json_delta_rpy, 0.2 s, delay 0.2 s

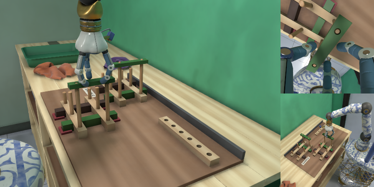R 415 169 199, 0 5 -100, 2 -100 -5, 45, tips 0 -32 147, 25 15 146, -26 15 146. Base. Camera 195 -541 472, 44 81 -40, 88 -47 2

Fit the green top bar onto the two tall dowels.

{"arm": {"position": {"x": 0.0, "y": -0.3, "z": 7.8}, "rotation": {"roll": -1.8, "pitch": 0.0, "yaw": 0.0}, "grip": 0.33}}
